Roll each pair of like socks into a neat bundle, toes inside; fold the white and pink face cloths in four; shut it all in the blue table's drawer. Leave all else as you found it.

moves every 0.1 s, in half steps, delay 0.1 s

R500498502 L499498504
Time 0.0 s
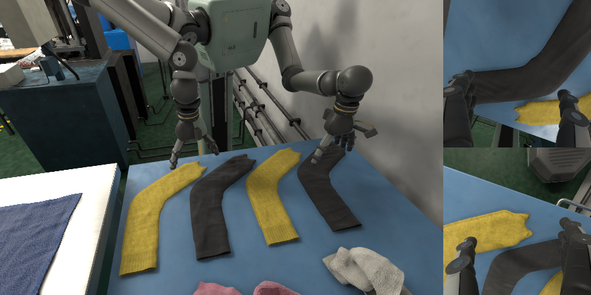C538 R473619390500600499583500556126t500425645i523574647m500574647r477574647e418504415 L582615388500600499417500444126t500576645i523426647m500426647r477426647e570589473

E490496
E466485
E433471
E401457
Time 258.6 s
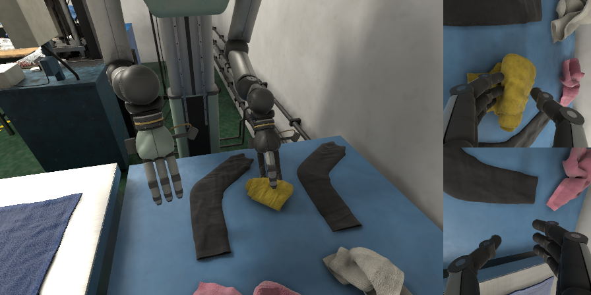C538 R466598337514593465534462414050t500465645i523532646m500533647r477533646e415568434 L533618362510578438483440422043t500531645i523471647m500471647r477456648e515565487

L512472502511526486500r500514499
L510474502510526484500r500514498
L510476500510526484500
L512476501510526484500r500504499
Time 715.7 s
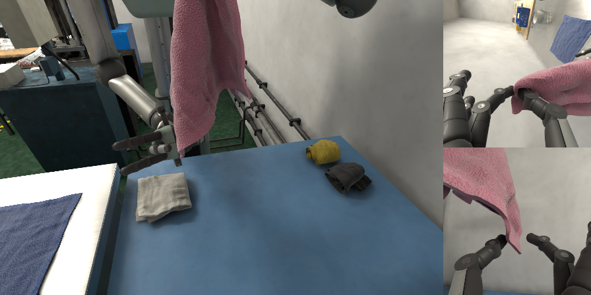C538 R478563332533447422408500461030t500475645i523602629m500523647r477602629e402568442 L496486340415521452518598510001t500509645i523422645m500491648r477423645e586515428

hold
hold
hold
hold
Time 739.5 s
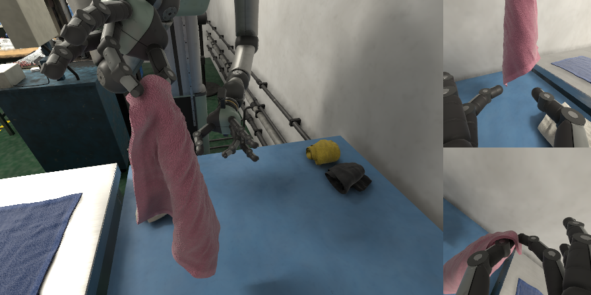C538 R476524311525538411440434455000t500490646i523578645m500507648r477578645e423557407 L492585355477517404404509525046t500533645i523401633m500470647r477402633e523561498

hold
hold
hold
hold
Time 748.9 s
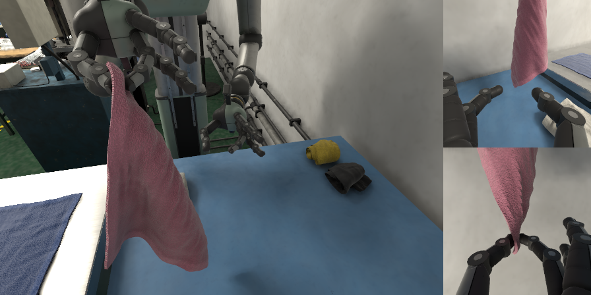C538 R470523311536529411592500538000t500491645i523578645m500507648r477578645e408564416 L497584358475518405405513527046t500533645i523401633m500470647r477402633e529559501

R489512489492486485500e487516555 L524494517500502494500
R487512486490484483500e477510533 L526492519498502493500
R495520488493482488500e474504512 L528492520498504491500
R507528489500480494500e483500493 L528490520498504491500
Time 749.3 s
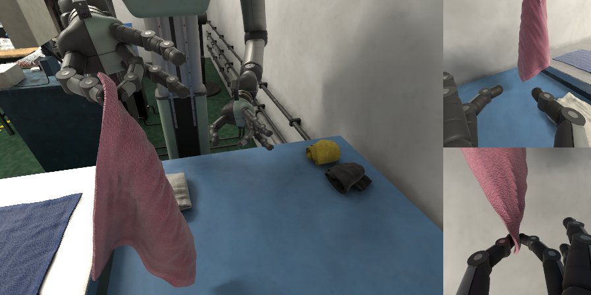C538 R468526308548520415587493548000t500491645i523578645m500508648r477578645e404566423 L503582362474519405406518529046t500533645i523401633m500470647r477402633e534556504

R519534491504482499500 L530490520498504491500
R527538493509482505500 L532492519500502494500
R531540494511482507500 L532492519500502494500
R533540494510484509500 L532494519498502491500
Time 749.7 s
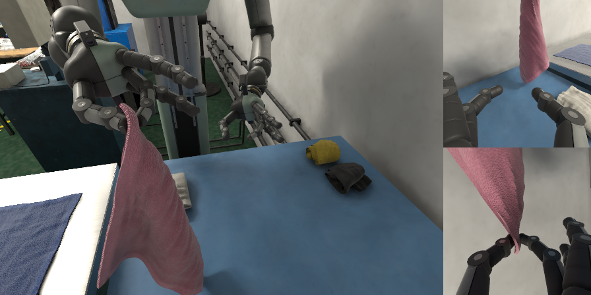C538 R474535306559526423580492559000t500491645i523578645m500508648r477578645e403565419 L510581366473520406408523531046t500533645i523401633m500470647r477402633e541552508

R531538500508486508500 L530494519498504491500
R529538506506486508500 L532492519498504491500
R531538515504486509500 L532490519498502493500e534476511
R532538519504486509500 L532492519498502493500
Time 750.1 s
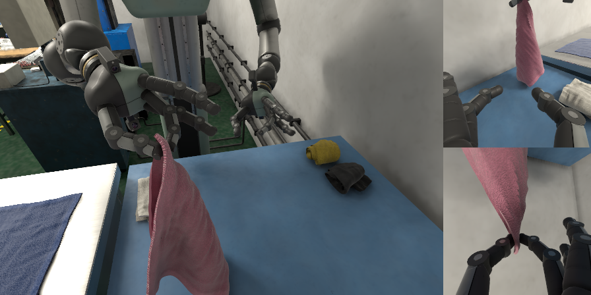C538 R481544307564534431574494566000t500491645i523578645m500508648r477578645e403564415 L517579369472520406410529533046t500533645i523401633m500470647r477402633e548547511

R530536520502486509500e505500497 L531492517498504491500
R528536520502486509500e507500498 L531494517498504491500
R530538520503486511500 L531494515500504492500
R530538519503486511500 L534494513500504492500
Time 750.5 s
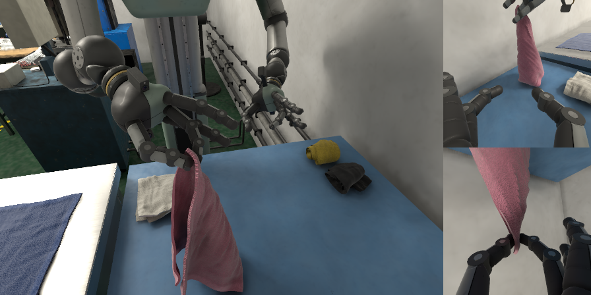C538 R488553311568540439568498574000t500491645i523578645m500508648r477578645e404564415 L524578373471521407413535535046t500533645i523401633m500470647r477402633e555542513

R528538520502488509500 L534494511500504492500
R529538522502488507500 L534494511500506492500
R526536526503488505500 L534492513501506490500
R528534528503488505500 L534494513501504490500
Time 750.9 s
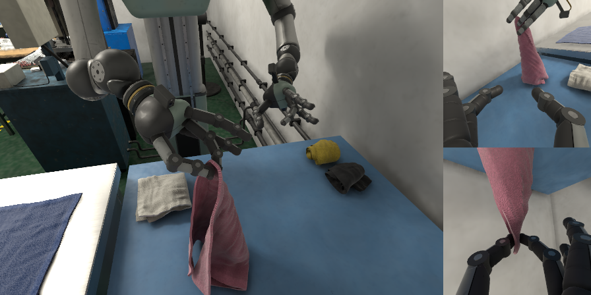C538 R495561316571545446561500580000t500491645i523578645m500508648r477578645e404563414 L532577375468524408417540539046t500533645i523401633m500470647r477402633e561536514

R525534530503490505500 L532494513500504492500
R526534528503490505500e510502509 L532494513500506492500
R526536528503490503500 L534494511500506492500
R526536528503490503500 L534494511500506492500
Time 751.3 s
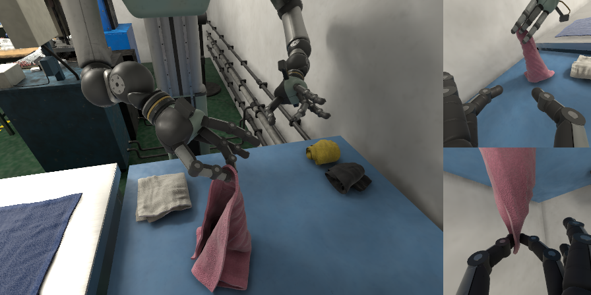C538 R501569322573548452555500584000t500491645i523578645m500508648r477578645e406564416 L540577377466526410422545542046t500533645i523401633m500470647r477402633e567530515

R526536528503490505500 L534494511501506490500
R526536528503490505500 L532496511499508487500
R526536528503488505500 L533498509499510487500
R526534528503490503500 L533498507499510487500
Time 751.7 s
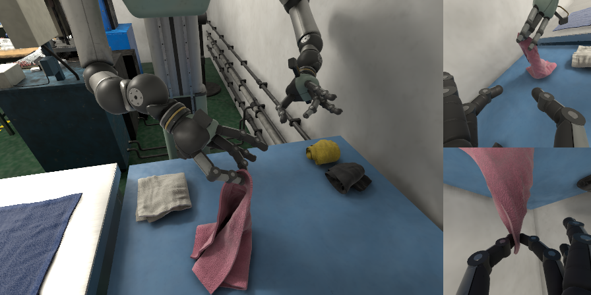C538 R507578327575552459548500588000t500491645i523578645m500508648r477578645e406564416 L547576379463529412428552547046t500533645i523401633m500470647r477402633e572524514

R518522519501492502500 L523498506500508492500
hold
R497498503
L496496501
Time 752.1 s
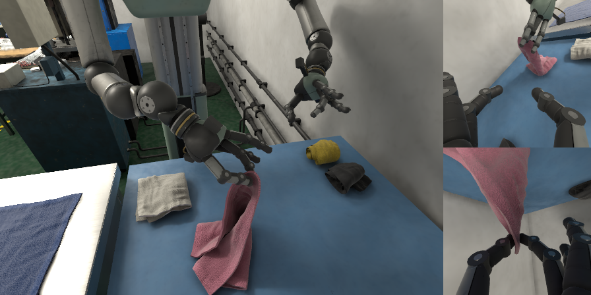C538 R510581330576553462545500589000t500491645i523578645m500508648r477578645e407564416 L551576380461531413432554549046t500533645i523401633m500470647r477402633e575522513

R496498501
hold
hold
hold
hold
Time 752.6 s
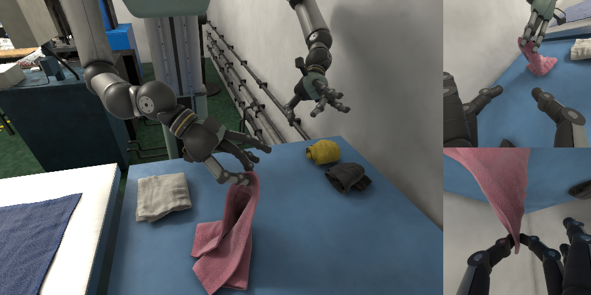C538 R510581330576553462545500589000t500491645i523578645m500508648r477578645e407564416 L551576380461531413432554549046t500533645i523401633m500470647r477402633e575522513

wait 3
Re493498494
R499498502e470494473
Re450486453
R498496501e444480447
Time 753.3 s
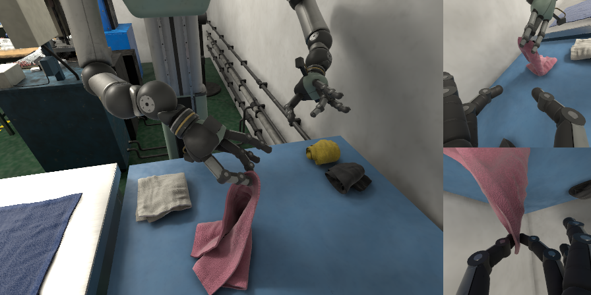C538 R510581330576553462545500589000t500491645i523578645m500508648r477578645e401562411 L551576380461530413432554549046t500533645i523401633m500470647r477402633e575522513

Re447474444
Re451470445
Re455466444
Re459462443
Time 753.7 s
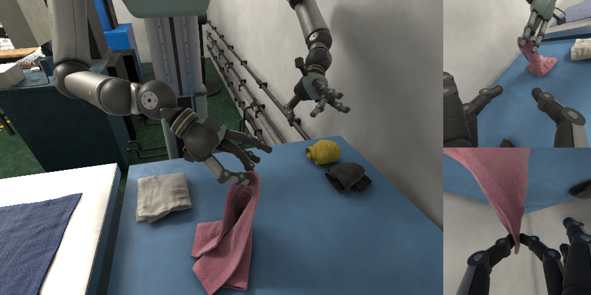C538 R510581330575553462545500589000t500491645i523578645m500508648r477578645e391556399 L551576380461531413432554549046t500533645i523401633m500470647r477402633e575522513

R499498504e465460445
R499496504e469456446
R499496502501498498500e473454447
Re480452451
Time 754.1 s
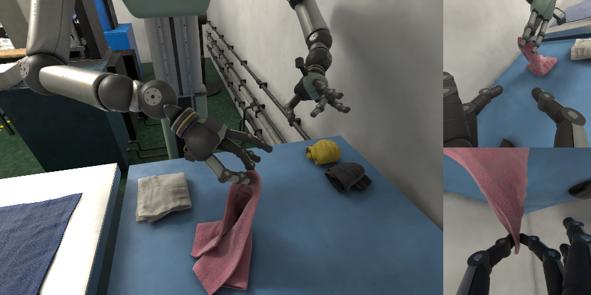C538 R510581330575553462545500589000t500491645i523578645m500508648r477578645e383547387 L551576380461531413432554549046t500533645i523401633m500470647r477402633e575522513

R507508504502500499500e497468466
R521520508507504498500e521492485
R534528511511504497500
R537528510511504497500
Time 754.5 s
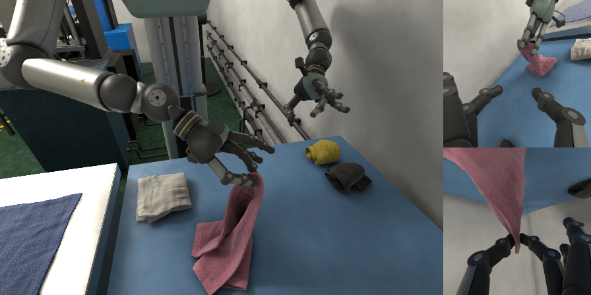C538 R513584330576554463546496588000t500491645i523578645m500508648r477578645e386544383 L551576380461531413432554549046t500533645i523401633m500470647r477402633e575522513

R537528510511504499500
R535530509513506499500
R532528505514508495500
R530524496517510492500
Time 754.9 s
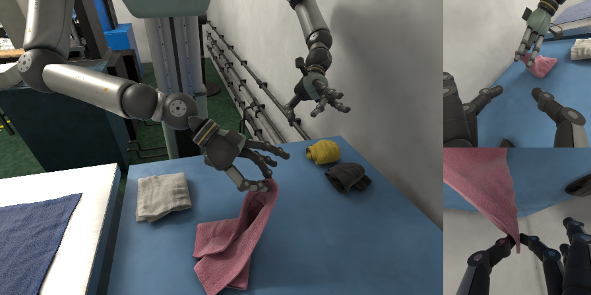C538 R522591332575556465550487586000t500491645i523578645m500508648r477578645e395546385 L551576380461531413432554549046t500533645i523401633m500470647r477402633e575522513

R530520489521514491500
R530518487523516490500
R529518485523518490500
R528518483522518489500
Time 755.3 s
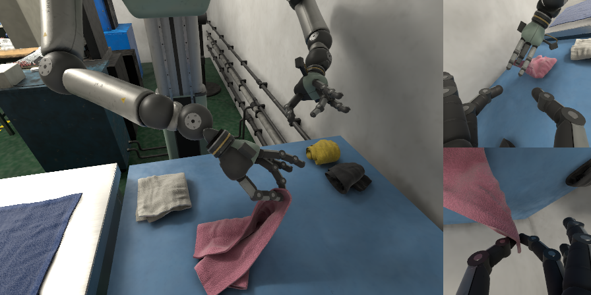C538 R529596329575556466557470577000t500491645i523578645m500508648r477578645e405548387 L551576380461531413432554549046t500533645i523401633m500470647r477402633e575522513

R521514483522518489500
R510510478522520489500
R503508474520522487500
R499508473520522487500
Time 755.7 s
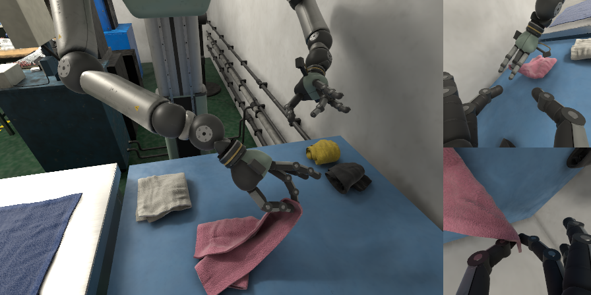C538 R533599324575556464564454561000t500491645i523578645m500508648r477578645e413549389 L551576380461531413432554549046t500533645i523401633m500470647r477402633e575522513

R497508472520522489500
R499506473520522489500
R497506472518522488500
R497506472518522488500
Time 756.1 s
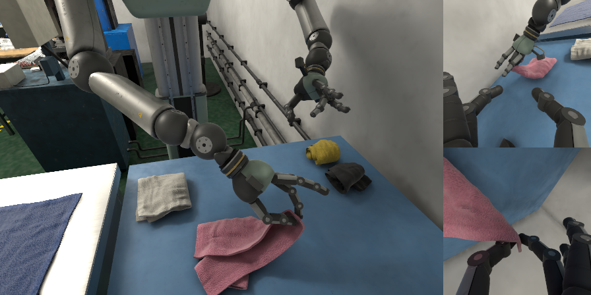C538 R534601318574555460568440542000t500491645i523578645m500508648r477578645e418549390 L551576380461531413432554549046t500533645i523401633m500470647r477402633e575522513

R493506471520522489500
R491502471518522488500
R484502469516524488500
R479502470516524488500
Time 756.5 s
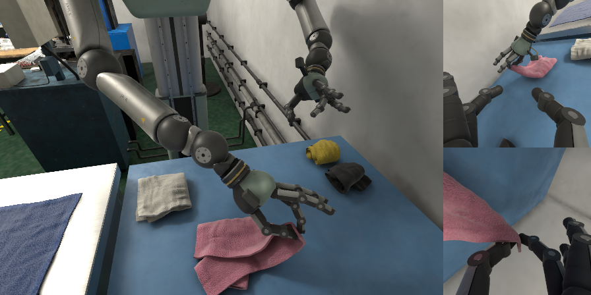C538 R533602311571554456567429522000t500491645i523578645m500508648r477578645e422548391 L551576380461531413432554549046t500533645i523401633m500470647r477402633e575522513

R477502469516524486500
R477502469516524486500
R477502469516524488500
R477502471516524488500
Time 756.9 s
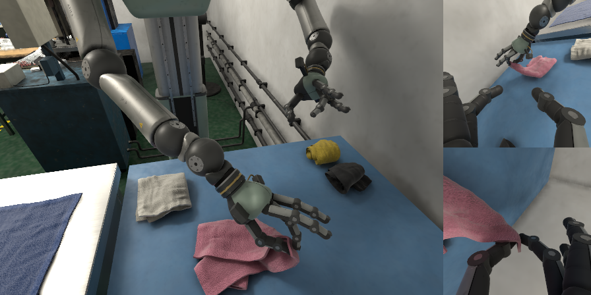C538 R528603304568553450562421501000t500491645i523578645m500508648r477578645e424548392 L551576380461531413432554549046t500533645i523401633m500470647r477402633e575522513

R475502470516524488500
R472502472516526488500
R469500475514524487500
R461502477514524485500
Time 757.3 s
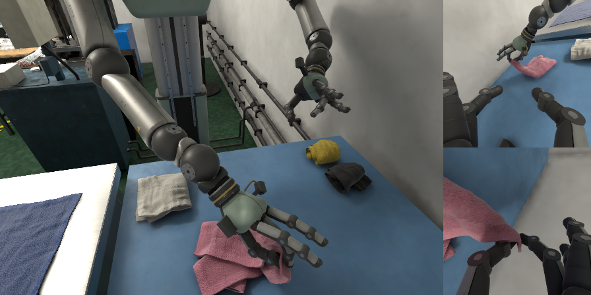C538 R523604297564553444552417481000t500491645i523578645m500508648r477578645e426548393 L551576380461531413432554549046t500533645i523401633m500470647r477402633e575522513

R454502479514524485500
R454502479516526488500
R456502480516526488500
R458502480514524485500
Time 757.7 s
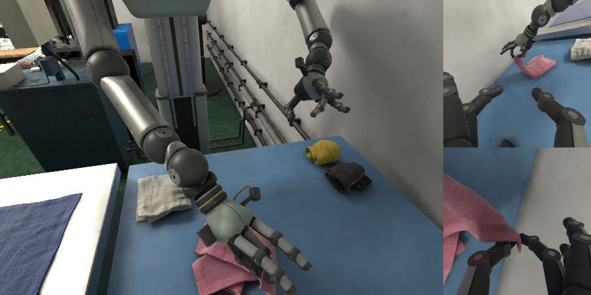C538 R514605292558554439539416462000t500491645i523578645m500508648r477578645e424550395 L551576380461531413432554549046t500533645i523401633m500470647r477402633e575522513

R469500485509518490500
R485498496
R496498501502502499500
hold
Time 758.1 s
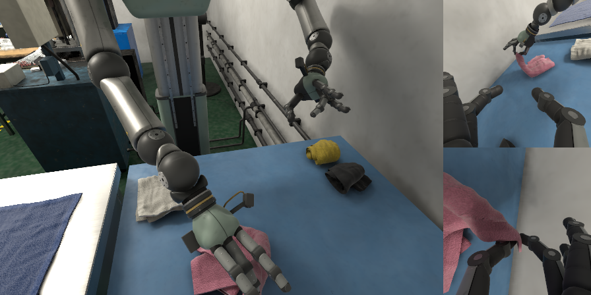C538 R509605289555554436529416454000t500491645i523578645m500508648r477578645e424551396 L551576380461531413432554549046t500533645i523401633m500470647r477402633e575522513

hold
hold
hold
R487492488498502499500
R476488475496506499500
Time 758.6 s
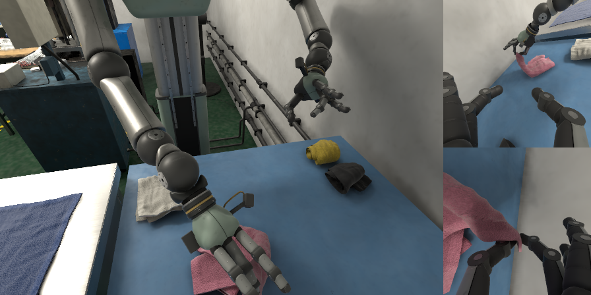C538 R509605289555555437529417453000t500491645i523578645m500508648r477578645e423551396 L551576380461531413432554549046t500533645i523401633m500470647r477402633e575522513

R472486467497508497500
R473486468497506497500
R473486468497506497500
R473488470499508498500
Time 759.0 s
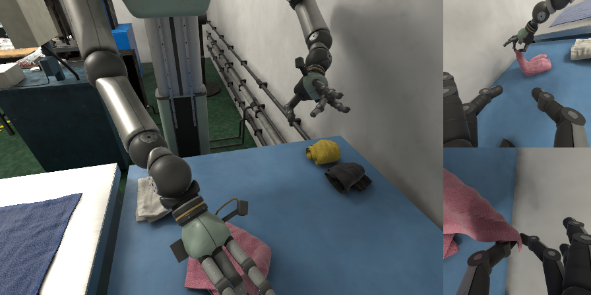C538 R504603281553552433526415454000t500491645i523578645m500508648r477578645e423549393 L551576380461531413432554549046t500533645i523401633m500470647r477402633e575522513

R473486470499508498500
R471486469497506497500
R465490476499508498500
R460494481501510498500
